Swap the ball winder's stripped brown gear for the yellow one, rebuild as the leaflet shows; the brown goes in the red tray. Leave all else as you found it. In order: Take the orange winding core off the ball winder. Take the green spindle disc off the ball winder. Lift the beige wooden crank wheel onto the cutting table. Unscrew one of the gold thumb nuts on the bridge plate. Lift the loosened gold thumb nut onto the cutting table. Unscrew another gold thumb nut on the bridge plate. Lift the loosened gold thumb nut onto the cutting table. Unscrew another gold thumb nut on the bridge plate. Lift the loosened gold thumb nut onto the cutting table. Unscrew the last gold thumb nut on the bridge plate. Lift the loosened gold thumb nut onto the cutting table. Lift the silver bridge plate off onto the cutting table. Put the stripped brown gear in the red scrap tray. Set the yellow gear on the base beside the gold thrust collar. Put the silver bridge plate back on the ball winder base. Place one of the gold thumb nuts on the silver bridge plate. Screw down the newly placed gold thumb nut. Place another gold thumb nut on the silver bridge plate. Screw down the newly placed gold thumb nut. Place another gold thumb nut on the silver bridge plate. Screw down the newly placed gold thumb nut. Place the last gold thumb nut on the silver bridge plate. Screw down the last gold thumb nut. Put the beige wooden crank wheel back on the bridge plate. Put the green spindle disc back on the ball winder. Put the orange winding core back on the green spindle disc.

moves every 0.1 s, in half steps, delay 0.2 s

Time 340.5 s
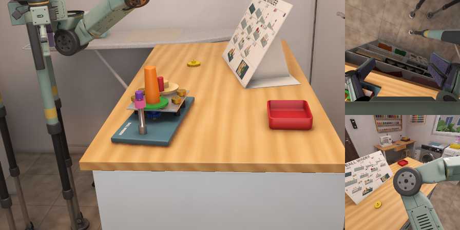C523 R394576573500600500475500597120e465539623

hold
B500498500
B500494500
B500488500
B500482500
B500476500
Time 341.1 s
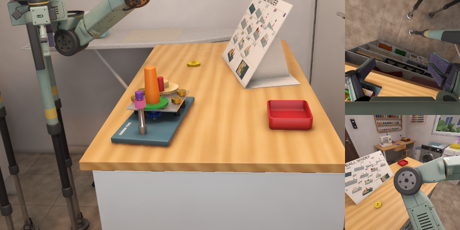C523 R394576572500600500475500597120e466539622

B500471500
B500466500
B500463500
B500461500
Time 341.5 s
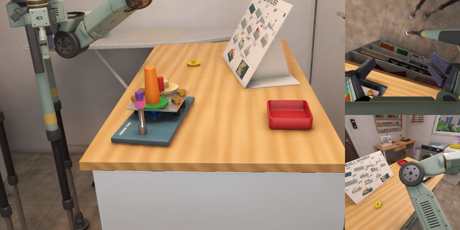C523 R397576561500600500475500597120e468539613

B500458500
B500458499
B500459499
B500460500
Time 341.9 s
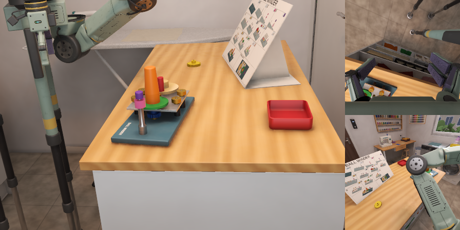C523 R401576544500600500475500597120e472539597

B500461500
B500463500
B500468500
B500472500
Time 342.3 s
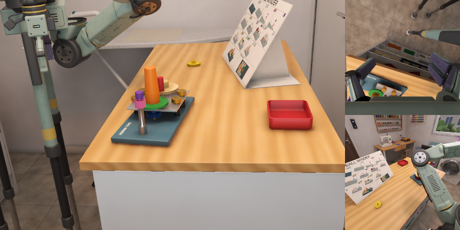C523 R405576527500600500476500597120e476539580

B500478500
B500482500
B500488500
hold
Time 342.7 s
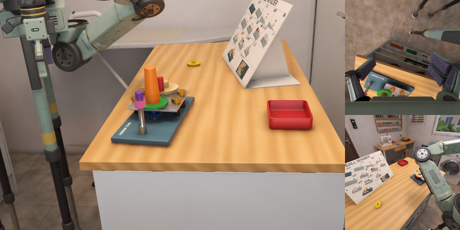C523 R408576516500600500476500597120e479539568

hold
hold
hold
hold
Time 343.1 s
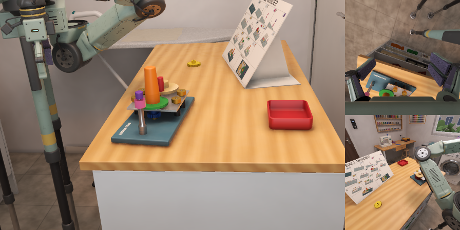C523 R409576515500600500476500597120e480539565

R517496502500510500500
R536494502500518500500
R561490502500522500500
R577486506500522500500
